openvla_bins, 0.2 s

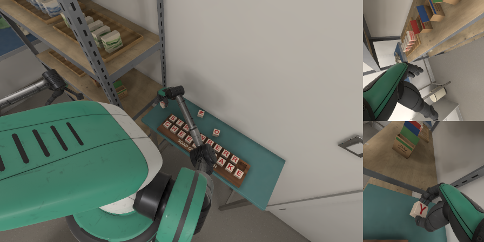R -109 -112 1006, -6 50 86, -57 -72 38, 31, tips 15 23 124, 24 69 125, 6 69 125, -10 40 62, -21 40 55. L -620 -120 809, -72 52 46, 2 68 -73, 96, tips 15 12 123, 21 -106 124, 4 -106 125, -13 -107 122, -28 -104 102. Base. Camera 879, 5 -52 -85

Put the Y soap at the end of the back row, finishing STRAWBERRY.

150 142 116 126 135 142 43 128 128 128 128 128 128 128 128 128 128 128 127 128 128 128 128 128 128 128 128 128 255 128 128 128 128 128 128 128 128 128 128 128 128 128 128 128 128 128 128
